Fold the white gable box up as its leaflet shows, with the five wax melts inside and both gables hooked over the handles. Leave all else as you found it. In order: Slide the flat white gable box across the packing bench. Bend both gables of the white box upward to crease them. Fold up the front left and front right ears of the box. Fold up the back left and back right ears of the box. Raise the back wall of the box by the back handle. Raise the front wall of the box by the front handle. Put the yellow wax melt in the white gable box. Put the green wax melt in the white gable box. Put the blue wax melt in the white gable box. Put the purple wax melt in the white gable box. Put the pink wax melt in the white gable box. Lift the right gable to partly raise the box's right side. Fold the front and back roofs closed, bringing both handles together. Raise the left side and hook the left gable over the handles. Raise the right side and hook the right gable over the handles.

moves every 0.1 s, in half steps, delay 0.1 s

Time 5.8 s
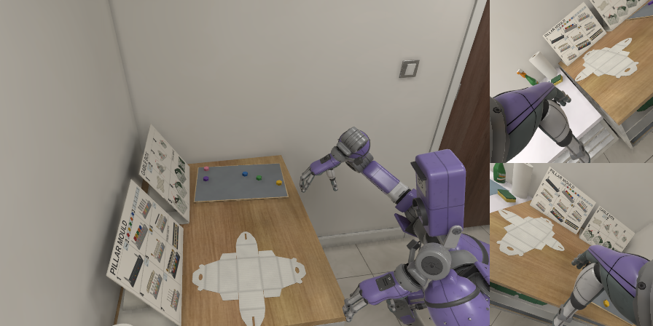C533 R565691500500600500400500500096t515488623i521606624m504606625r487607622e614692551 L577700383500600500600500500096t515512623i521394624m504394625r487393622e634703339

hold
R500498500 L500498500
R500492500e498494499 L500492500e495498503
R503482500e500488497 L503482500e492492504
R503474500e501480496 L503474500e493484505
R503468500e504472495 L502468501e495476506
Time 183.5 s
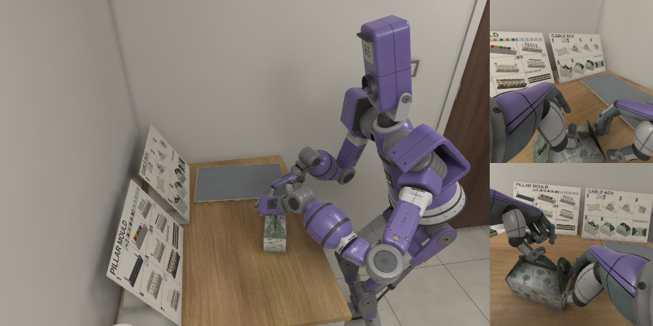C533 R530715504495588453401499510026t516526624i521567625m504567626r487568622e603717565 L518705488507582557599500488014t517473606i517432608m506456574r490460566e590683404

L499506502t500502501
L497506500
Ri501503501
hold
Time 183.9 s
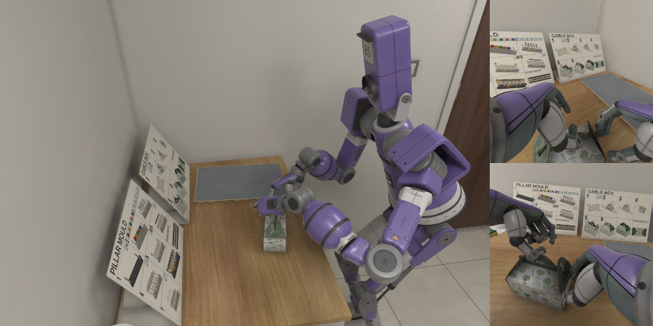C533 R530715504495588453401499510026t516526624i521567625m504567626r487568622e603717565 L518705488507582557599500488016t518475607i517432608m506456574r490460566e590683404

Lt499500501
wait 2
L499506502
R501502496 L496506502t499499501
hold
R503504497 L497506500
L497506500
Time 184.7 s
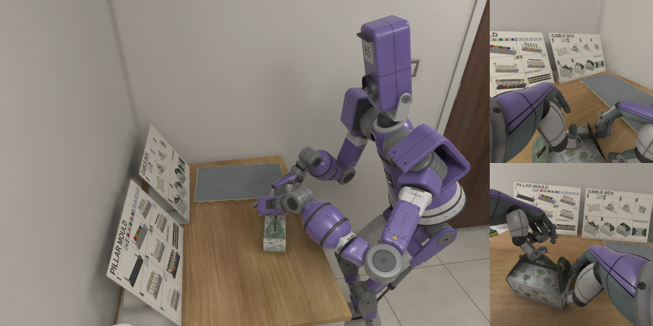C533 R530715503495588453401499510027t516526624i521568626m504567626r487568622e603717565 L518705489507582557599500488015t518474607i517432608m506456574r490460566e589683404

L494506501
hold
R501504496i501500500 L496506499t498498500
Ri500499500
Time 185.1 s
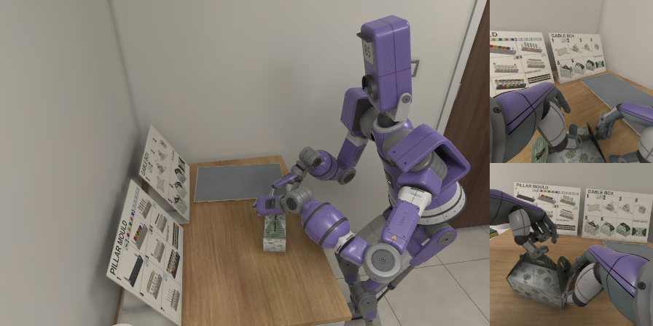C533 R531715503494588453401499510028t516526624i521569626m504567626r487568622e604717565 L517705489507582557599500488015t518475607i517432608m506456574r490460566e589683405

R500504497500498497500
hold
R501504498i500498500
Ri500498500 Lt498498499
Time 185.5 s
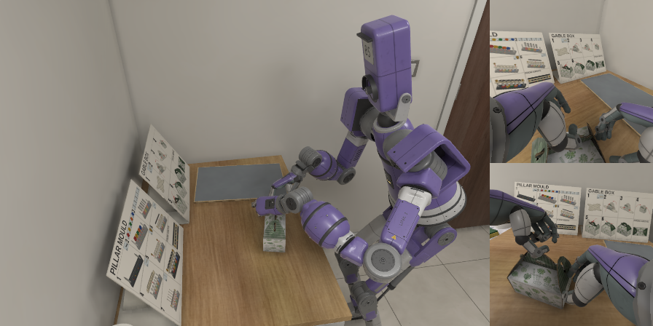C533 R531715503495588453400500510027t516526624i521569626m504567626r487568622e603717565 L517705489507582557599500488015t517474607i517432608m506456574r490460566e589683405

Ri500497499
hold
R495498496i500497499
R491490495
R487484494e474494500
R487482494i501501500e469492506 L498506499
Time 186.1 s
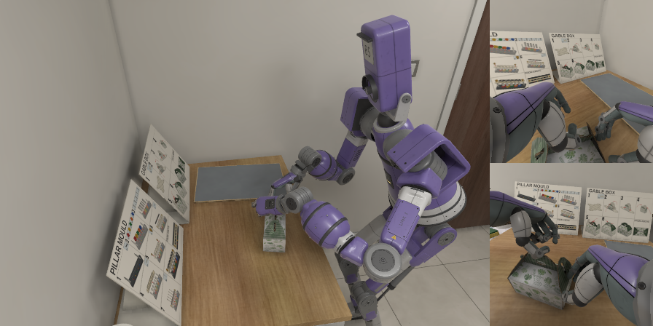C533 R530714503496588453400500509026t516526624i521565625m504567626r487568622e602717564 L517705489507582557599500488014t517473606i517432608m506456574r490460566e589683405

R489484494e469492506
R491488492i500502501e472494506
R492492494i500503501 L497506500t498500501
R497500495i500504501
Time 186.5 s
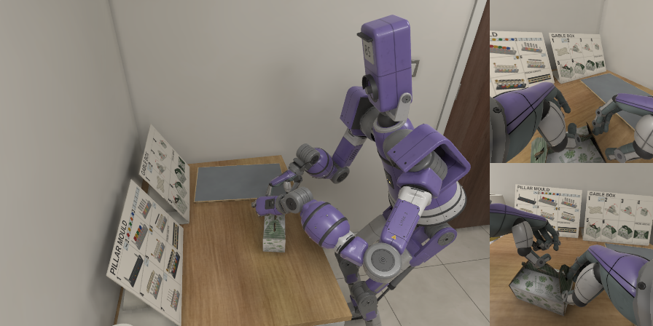C533 R528711501496588453400500509025t516526624i521564624m504567626r487568622e596715565 L517705489507582557599500488013t517472606i517432608m506456574r490460566e589683405

R499502494 L499508502t499501501
R501504493i501505501 L499508502t499501501
R501506493 Lt499502501
R501506493i501505502 L497508500
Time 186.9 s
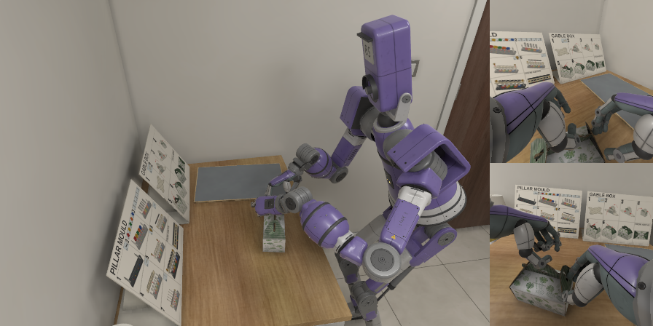C533 R528711501496588453400500510025t516526624i521565625m504567626r487568622e595715565 L516705489507582557599500488014t516473606i517432608m506456574r490460566e588683405

R501506493i501506502
R501508493 L499508502t500501502
Ri501506501
Ri501507501
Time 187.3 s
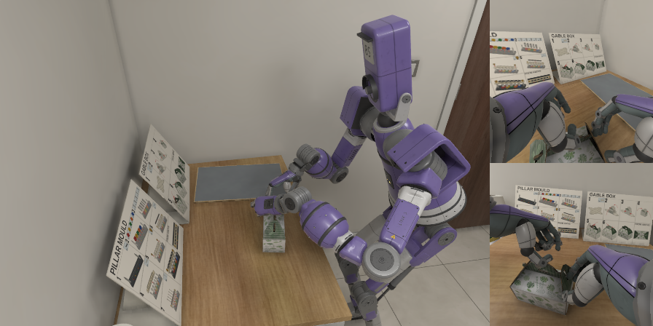C533 R528711501495588453400500510026t516526624i521565625m504567626r487568622e595715565 L516705489507582557599500488014t516474606i517432608m506456574r490460566e588683405

Lt500501501
Ri502507501
Ri502508501 Lt500501501
Ri502508502
Lt501502501
L500508503500500503500
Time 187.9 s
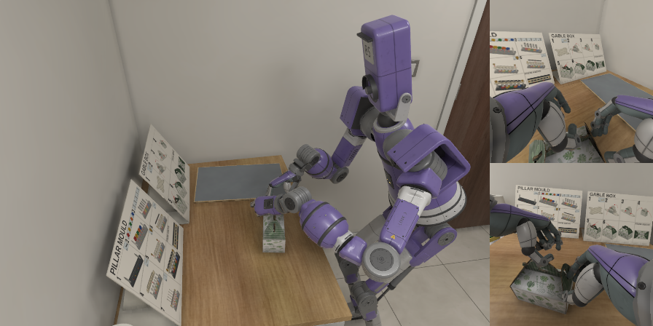C533 R528711500495588453400500510027t516526624i522568626m504567626r487568622e596715565 L516705489507582557599500488014t517473606i517432608m506456574r490460566e588683405

R500508500 L502506501501500514500
R502512504 L502500501501498527500
R501516506i500506501 L504498501503498534500t499502501
R499516507 L507498501504500537500
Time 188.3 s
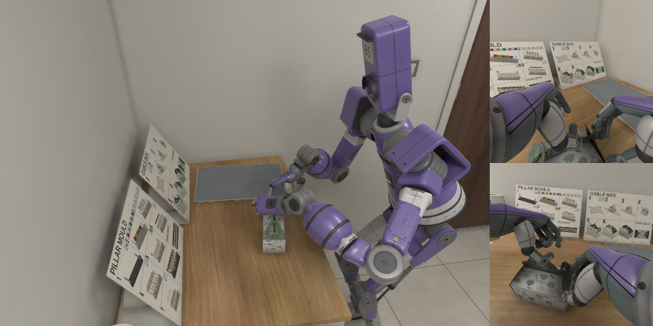C533 R529713501496588453400500509027t516526624i522569626m504567626r487568622e597716566 L515704489493581558598516489015t518474606i517432608m506456574r490460566e593686404

R499516507i499504500 L507498501502500535500
R501518506 L504500501502500532500t498502501
L500502500504500521500
R503514500i500503500
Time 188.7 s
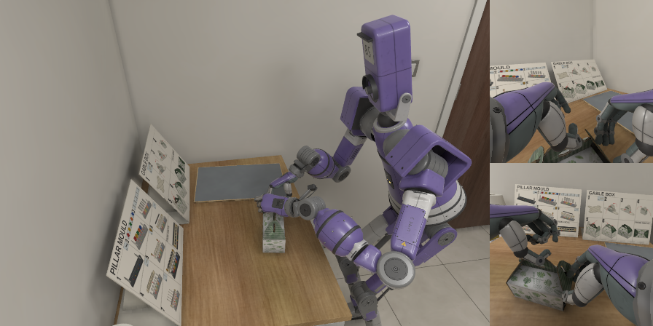C533 R529714502495588452400499510027t516526624i521569625m504567626r487568622e598716567 L516703489477577559593536489014t518473606i517432608m506456574r490460566e599689404

R503512497 L493508499
R503510497i500501501 L493508499t498502501
R503510497 L493508499
R503510497i499499501 L493508499
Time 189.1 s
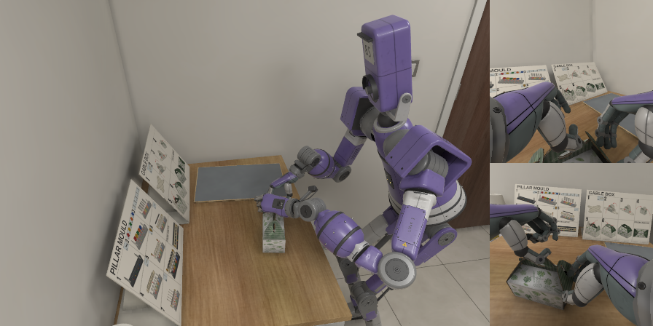C533 R529714502495588453400499510028t516526624i521571626m504567626r487568622e599716568 L515703489476576560592537489016t518475607i517432608m506456574r490460566e600690404

R503510497 Lt497500500
Ri499498500 Lt497499500
Ri500497499
Ri500496499 Lt497498500
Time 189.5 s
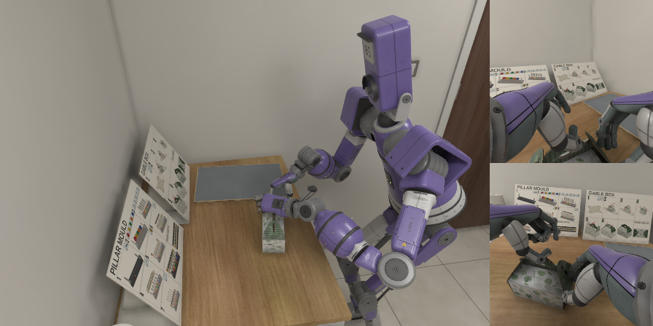C533 R529714502494588453400499510028t516526624i521571626m504567626r487568622e599716568 L515703489476576560592537489016t517475607i517432608m506456574r490460566e599690404

Ri500495499
Ri499494499 Lt498498499
Lt498498499
Ri499494499 Lt498498499
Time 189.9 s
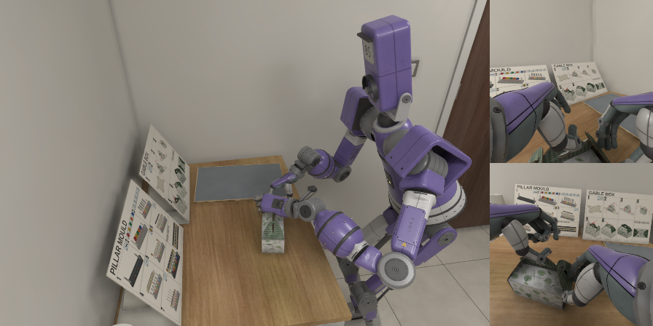C533 R529714502495588453400499510027t516526624i521569625m504567626r487568622e599716568 L515703489476576560592537489015t517474606i517432608m506456574r490460566e599690404

hold
R501508496i500495500 Lt499499500
R502506491
R503504490
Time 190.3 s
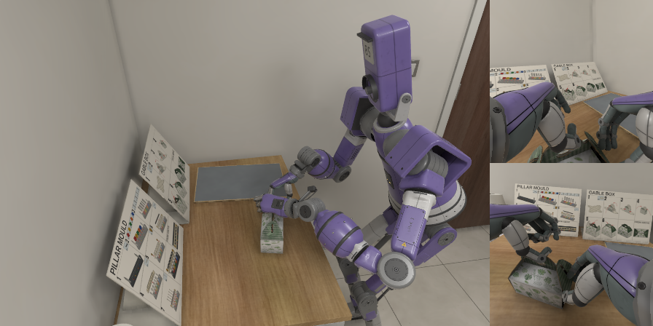C533 R529714502495588453400499510026t516526624i521567626m504567626r487568622e599716567 L515703489476576560592537489014t516473605i517432608m506456574r490460566e599690404

R503504490 L498506499
R500504490 Lt499501501
R499504492
R502504491i500496498
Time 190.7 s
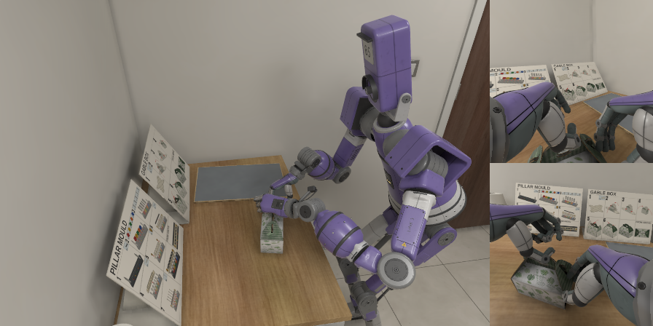C533 R529714500495588453400500510026t516526624i521567626m504567626r487568622e598716566 L515703489476576560592537489013t516473605i517432608m506456574r490460566e600690404

R502504488 Lt500501501
R502506488 L500506500
R502504491
R502504491i501498500 Lt500502502
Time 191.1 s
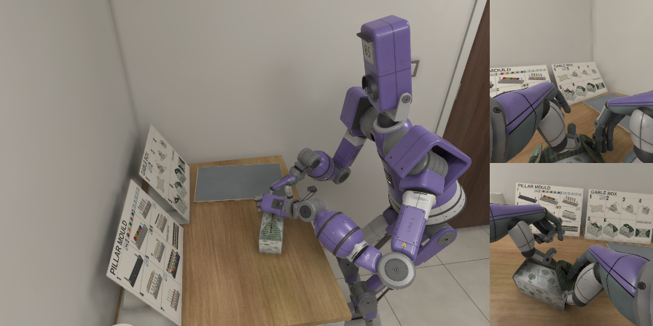C533 R529714499495588453401500510026t516526624i520565624m504568626r487568622e598716564 L515703489476576560592537489014t516473605i517432608m506456574r490460566e600690404

R501504496
Ri501500501 Lt500501501
Ri500501501
Ri500502501
Ri500503501
R500504503 L500500497t500503500i500497500
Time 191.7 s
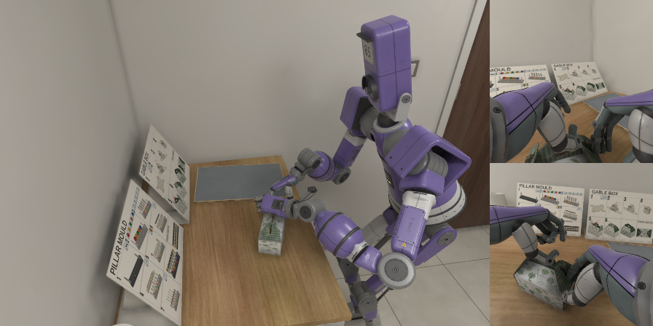C533 R529714498496588453400500510025t516526624i521564625m504567626r487568622e598716564 L515703489476576560592537489015t517474607i517432608m506456574r490460566e600690404

R503498515i500504501 L497486485t499509501i499492500
R505490532t499498500i500507500m500502499r500502500 L494472469t499510501
R506476541t499492500i500510500m500508500r500507500 L491470444t499506500
R504464542i500507500 L491474423t500500499
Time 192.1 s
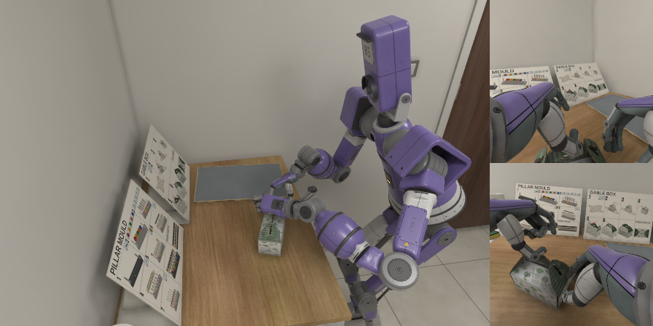C533 R530713503496588453400500509029t515525624i521569626m504569625r487569622e598716566 L514700485476576560592537489027t516483608i516425608m506456574r490460566e600688401

R501458540t500495500 L489478409
R500456538 L487480402
R499454536 L487480402
R499458533e471486517 L488480410
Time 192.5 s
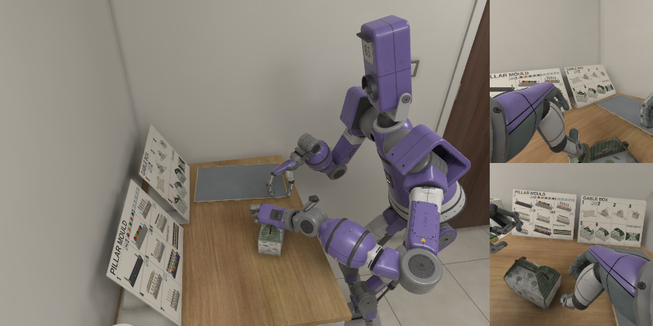C533 R530702512496588453400500509042t515519624i521575626m504575626r487575622e594714571 L511694462476576560592538489026t516482607i516424608m506456574r490460566e607670388

R497468523 L492486434
R497480513 L496492461
R498492506 L497496482e502486494
hold
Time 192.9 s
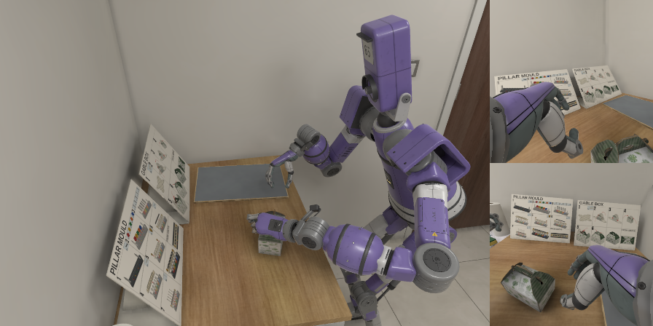C533 R530697516496588453400500509042t515518624i521575626m504575626r487575622e590712573 L510692452476576560592538489026t516482607i516424608m506456574r490460566e609665385

L500502500
hold
hold
R500500500
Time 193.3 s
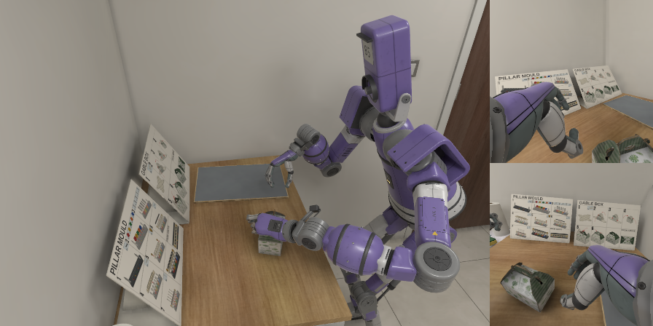C533 R530697516496588453400500509042t515518624i521575626m504575626r487575622e590712573 L510692452476576560592538489026t516482607i516424608m506456574r490460566e609664385

hold
hold
hold
hold
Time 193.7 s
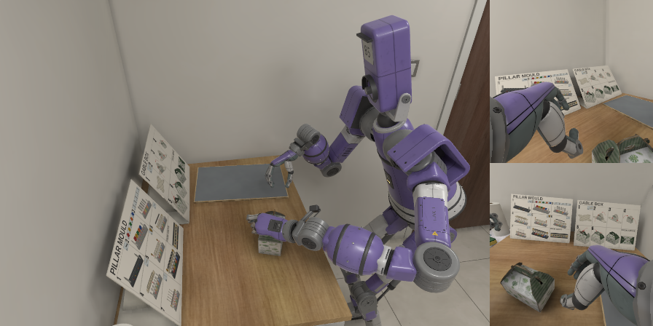C533 R530697516496588453400500509042t515518624i521575626m504575626r487575622e590712573 L510692452476576560592537489026t516482607i516424608m506456574r490460566e609664385

done
